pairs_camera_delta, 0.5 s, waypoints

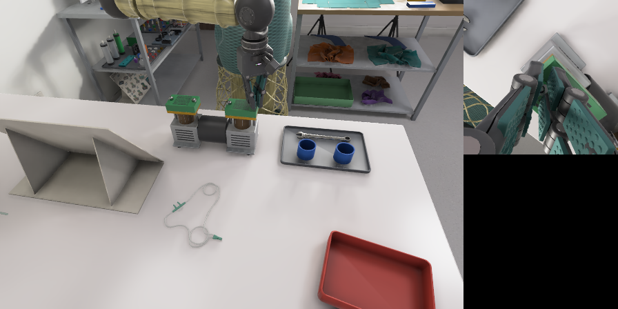R 64 -158 751, 5 71 70, -96 24 -17, 8. Base. Camera 603, -5 -70 -71

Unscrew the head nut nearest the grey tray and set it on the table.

position x=+0 y=-3 z=-1 rotation rx=-1.5 ry=-19.5 rz=-19.6 grip=-8 | base forward=+0 left=+0 turn_left=+0.0
